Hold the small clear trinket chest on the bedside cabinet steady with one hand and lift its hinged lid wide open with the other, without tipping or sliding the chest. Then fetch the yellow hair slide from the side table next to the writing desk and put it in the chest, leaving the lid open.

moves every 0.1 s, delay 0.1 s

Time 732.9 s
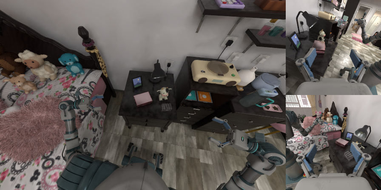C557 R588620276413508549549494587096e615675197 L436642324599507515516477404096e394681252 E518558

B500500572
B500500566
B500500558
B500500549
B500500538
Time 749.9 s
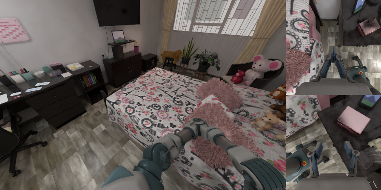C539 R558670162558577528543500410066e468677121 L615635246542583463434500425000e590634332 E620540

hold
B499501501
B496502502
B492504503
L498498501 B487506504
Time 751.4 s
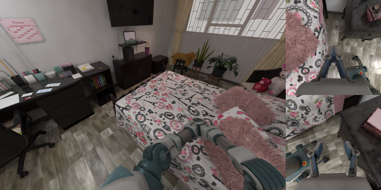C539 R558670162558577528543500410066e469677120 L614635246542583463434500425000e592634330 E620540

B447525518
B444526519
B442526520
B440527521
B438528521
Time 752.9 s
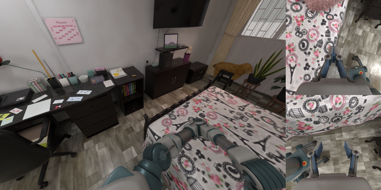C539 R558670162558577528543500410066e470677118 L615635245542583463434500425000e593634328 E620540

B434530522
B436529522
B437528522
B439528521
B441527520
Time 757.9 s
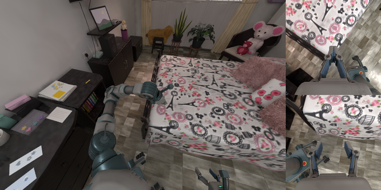C550 R586667250502576565600501496066e579673149 L539631338552583520535501406000e453630357 E557552

B491558566
B491554563
B492547556
B494536544
B497523529
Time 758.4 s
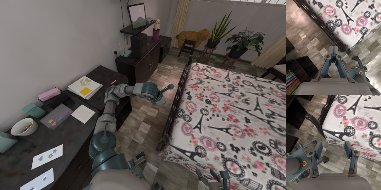C551 R589665246503577564600499496066e583672143 L541631335553583519535499406000e457629351 E557552

B499510513
hold
hold
hold
hold
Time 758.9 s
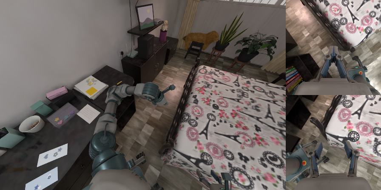C551 R589666246503576565600500496066e581672147 L541631334552583520535501406000e455630355 E557552

hold
hold
hold
hold
hold
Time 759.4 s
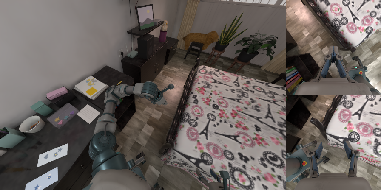C551 R588666247503577564600500496066e582673148 L540631336552583520535500406000e452630354 E557552

L494499503500499500540 B500500500
L486501510500498500540
L474504521500497500540
L464506529500496501540
L459507533500496501529
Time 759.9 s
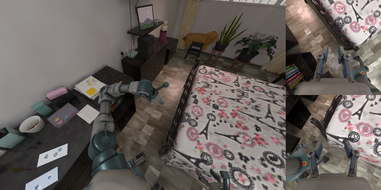C551 R588666247503576564600500496066e581673148 L532633343551583521539500408041e442627354 E557552

L458508534499496501500
L457507534500495501500e439435463
L456506534500495501500e455446462
L456506535500495501500e466462465
L456507535500495501500
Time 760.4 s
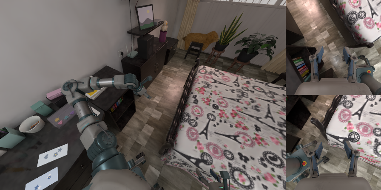C551 R588666247503576564600500496066e582673149 L510638362548584524546499411060e407599337 E557552

L457507535500495501500
L457507535500495501500
L457508534500494502500
L457508534500494502500
L457507534500495501500
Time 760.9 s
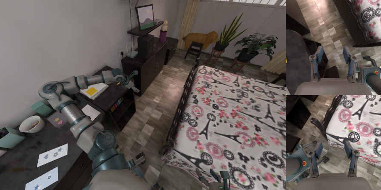C551 R588666247503576564600500496066e582673148 L487643381544585528555499416060e397589323 E557552

L457507534500495501500e495506497
L457507534500495502500e498507501
L458508534499495502500e500507503
L458508534500494502500e501508505
L458508534500494502500
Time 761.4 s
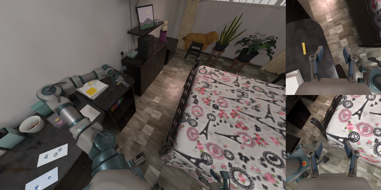C551 R588666247503577564600500496066e582673148 L464648401540586530562499422060e394592320 E557552

L458507533500495501500
L459508533500495501500
L463509532500495502500
L470512529500494502500
L482517523500494502500
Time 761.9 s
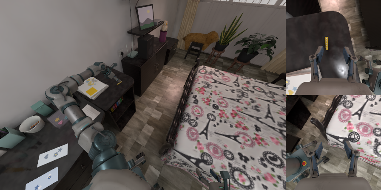C551 R589666247503577564600500496066e582673148 L443654419536587533569499428060e396597325 E557552

L495520517500495502500
L502517510500496501500
L504511505500497501500
L503504501
hold
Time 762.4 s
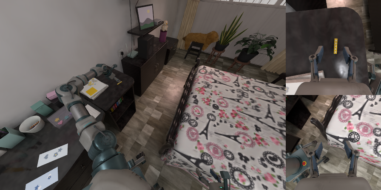C551 R589666247503577564600500496066e582673148 L440663427531588535574500433060e401601331 E557552

hold
hold
L501501498500500499485
L503505498
L505510498500501500500
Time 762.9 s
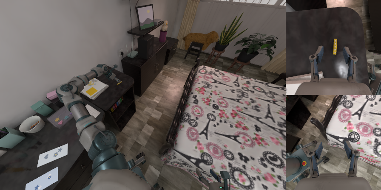C551 R589666247503577564600500496066e582673148 L441664427532588535574500433054e401601331 E557552

L505513498500502500500
L505512499
L504509501
L503505501
L501502501
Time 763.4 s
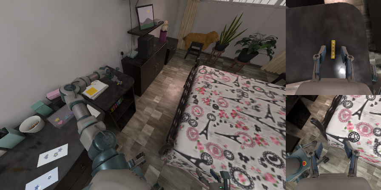C551 R589666247503577564600500496066e582673148 L444671427532588534573499432045e403603333 E557552

L500500499
hold
L500498499
hold
L500498499501500500461
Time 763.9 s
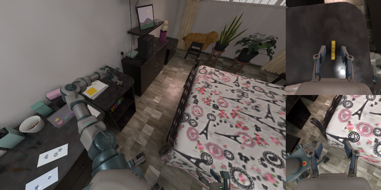C551 R589666247503577564600500496066e582673148 L444672427532588534573500432045e403604334 E557552

hold
L500497498500500500500
hold
L500498499
hold
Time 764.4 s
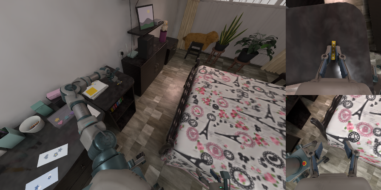C551 R589666247503577564600500496066e582673148 L444672427532588535573500432011e403604334 E557552

hold
hold
L499494499
L499489499
L500477498e498502499
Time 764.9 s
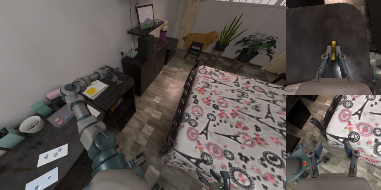C551 R589666246503577564600500496066e582673148 L444671427532588534573500432011e403604334 E557552

L503467497e498499498
L510464491500502500500
L521469484500505500500
L533478477500507500500
L541487471500509500500
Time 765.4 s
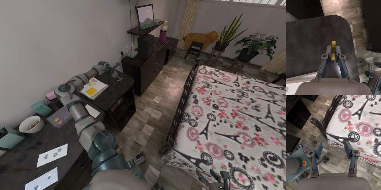C551 R588666246503577564600500496066e582672148 L450655423534588533570500429011e401600331 E557552

L545492467500510499500
L546493467499510499500e501503502
L546493467499511499500
L546493467500511499500
L546493466500510500500
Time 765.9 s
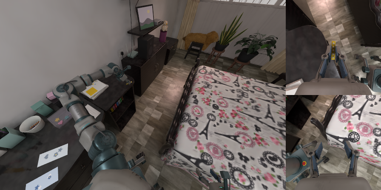C551 R589666247503577564600500496066e582673148 L475652406539588526555500417011e401599330 E557552

L546493466499510500500
L546493467499510499500
L546493467500510499500
L546493467500510500500
L546493467500510500500
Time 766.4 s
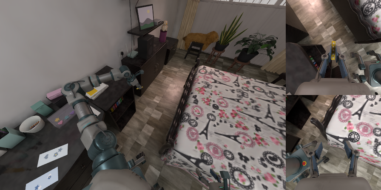C551 R588666247503577564600500496066e582673148 L500649388543588519539501408011e406602336 E557552

L546493467500511499500
L545493467500511499500
L545492466499510500500
L546492466499509500500
L544493468500509499500e545526517
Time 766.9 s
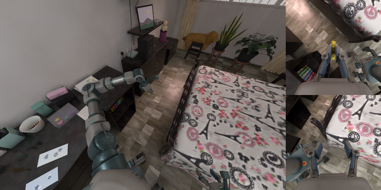C551 R588666247503577564600500496066e582673148 L524646370545589509520500402011e421616347 E557552

L540494470501509499500e543519513
L530494477500507500500e535513509
L519496485500505500500
L509497493
hold
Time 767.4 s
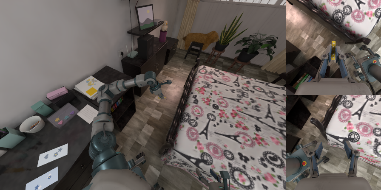C551 R588666247503577564600500496066e582673148 L541644359546589504508500400011e440625353 E557552

hold
hold
hold
L499498498
hold
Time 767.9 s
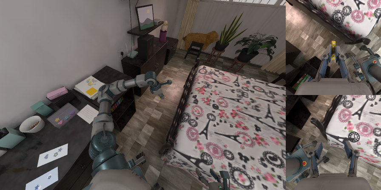C551 R588666247503577564600500496066e582673148 L541644359547588504508500400011e441625354 E557552

L499498499
hold
hold
hold
B500498497
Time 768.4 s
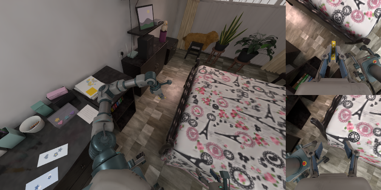C551 R588666247503577564600500496066e582673148 L541644359547588504508500400011e441625354 E557552

B501491488
B503482475
B504472461
B504463449
B504457440
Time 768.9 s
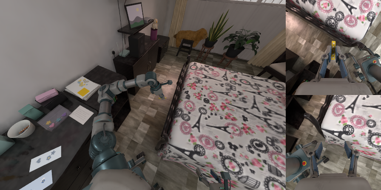C551 R590666244503577564600499496066e583672148 L542644356547588503508500400011e439625351 E557552

B505453433
B505450428
B504448426
B504449426
B504451429
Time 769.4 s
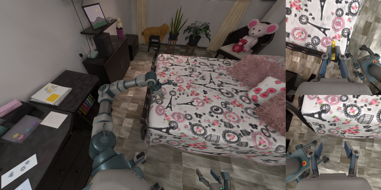C551 R588666246503576564600500496066e581672151 L541644358546589504508500400011e436625354 E557552

L498499500 B504455435
B504461444
B504468454
B503476465
B502485478
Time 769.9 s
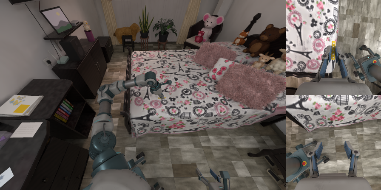C551 R587666248502576565600500496066e580673153 L540644359546589504508501400011e437625356 E557552

hold
B503499497
B507499496
B512497494
B517495491
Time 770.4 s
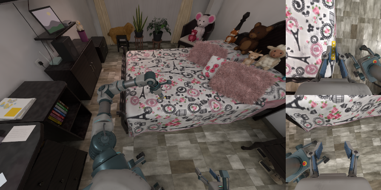C551 R588666247503577564600499496066e582673149 L541644359547588504508500400011e440625353 E557552

B523494488
B527493485
B531493482
B536492480
B540492477
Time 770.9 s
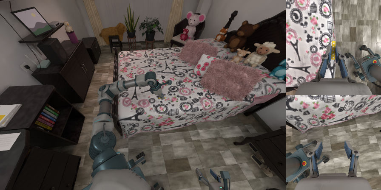C551 R588666247503576564600500496066e581673148 L541644359547588504508500400011e439625353 E557552

B544490475
B548489473
B552488470
B555487468
B558485467
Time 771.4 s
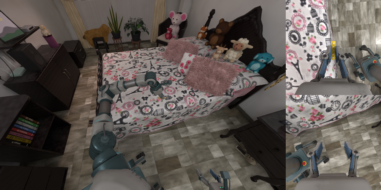C551 R589666246503577564600500496066e580673148 L541644358547588504508500400011e437625352 E557552

B560485465
B563484463
B566484462
B568483462
B569483460
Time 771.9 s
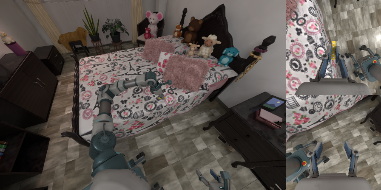C551 R588666246503576564600500496066e579673148 L541644358547588504508500400011e436625351 E557552

B570482459
B571482459
B572482459
B572482458
B572481458
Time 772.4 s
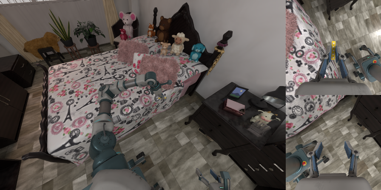C551 R588666246503577564600500496066e579673147 L541644358546588504508500400011e435625351 E557552

B572481459
B572482459
B571483459
B569483460
B567483461
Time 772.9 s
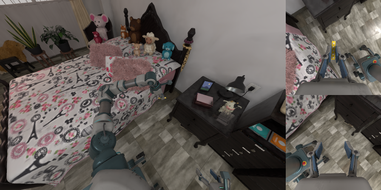C551 R588666246503577564600500496066e579673148 L541644358546589504508500400011e435625351 E557552

B565483462
B563484464
B561485465
B558486467
B554487469
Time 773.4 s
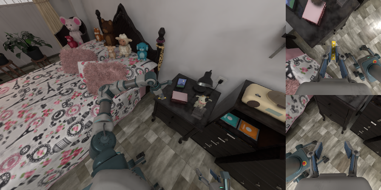C551 R588666246503577564600500496066e579673148 L541644358546588504508500400011e436625352 E557552

B551488470
B548489472
B544489475
B540490477
B536492479
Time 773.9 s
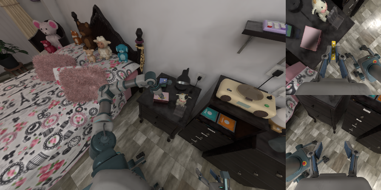C551 R588666246503577564600500496066e580673148 L541644358546589504508500400011e437625352 E557552

B531493482
B526494485
B522495488
B517496490
B512497493
